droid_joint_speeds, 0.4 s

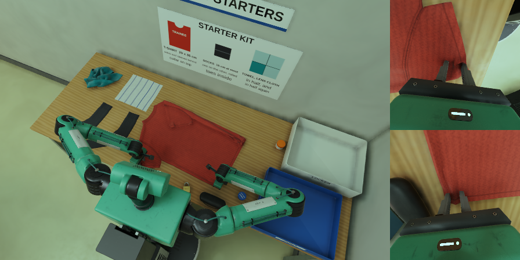R joints 88 56 -123 130 64 -64 -5, 384 -250 834, 0 1 -100, 100 -9 0, 23. L joints 72 62 -110 138 57 -73 -15, 327 247 834, 0 -1 -100, -99 11 0, 33. Torso joints 670. Base. Camera -90 -242 2303, 45 16 -88, 37 -93 3

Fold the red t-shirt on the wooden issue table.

[0.00, -0.01, 0.01, -0.03, 0.01, 0.00, -0.02, 0.91, 0.01, -0.03, 0.02, -0.04, 0.04, -0.02, 0.00, 0.89, 0.000, 0.000, 0.000, 0.000]
